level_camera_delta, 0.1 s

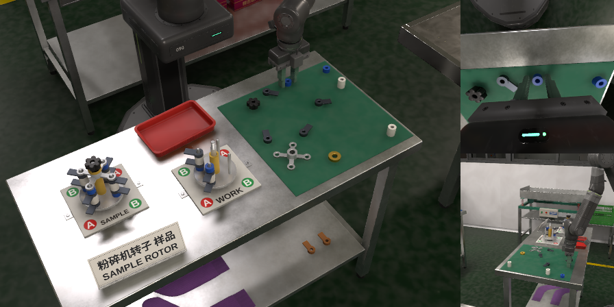R 132 1074 1285, 0 100 0, 84 0 54, 32. Base. Camera 1802, -2 73 68, 100 3 0

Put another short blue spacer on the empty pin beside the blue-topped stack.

R500500500500500500483
